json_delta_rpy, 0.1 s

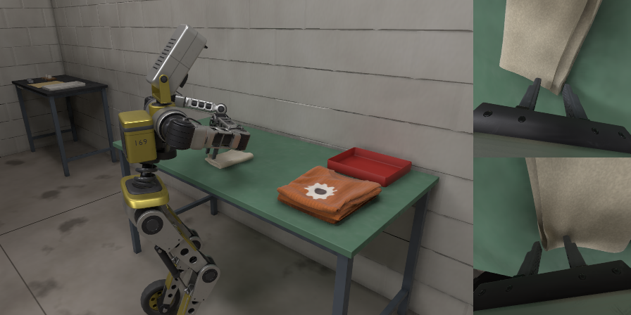R 312 244 847, -13 33 -93, 34 -87 -36, 40. L 463 312 843, 15 -38 -91, -33 85 -41, 40. Base. Camera -241 -1408 1506, 36 86 -36, 92 -40 -2

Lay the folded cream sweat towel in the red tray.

{"right": {"position": {"x": -1.5, "y": 3.4, "z": 7.7}, "rotation": {"roll": 2.8, "pitch": 1.0, "yaw": -0.5}, "grip": 0.69}, "left": {"position": {"x": -0.7, "y": 1.7, "z": 12.2}, "rotation": {"roll": 2.1, "pitch": 0.9, "yaw": 0.0}, "grip": 0.55}}
